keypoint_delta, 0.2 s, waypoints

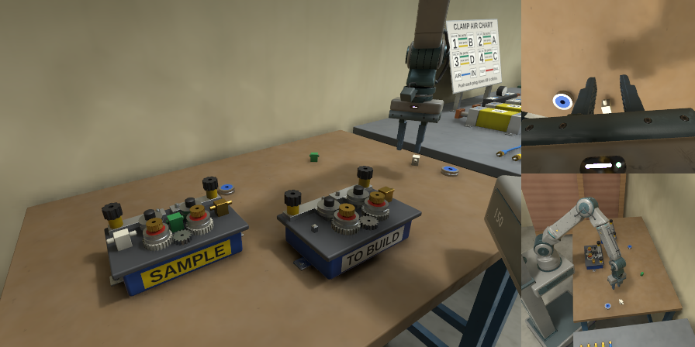R 375 278 727, -2 100 -3, -80 0 59, 31. Base. Camera 359, -2 42 91, 100 5 0

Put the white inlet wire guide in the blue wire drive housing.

R535516537505500510500500502 B500500500
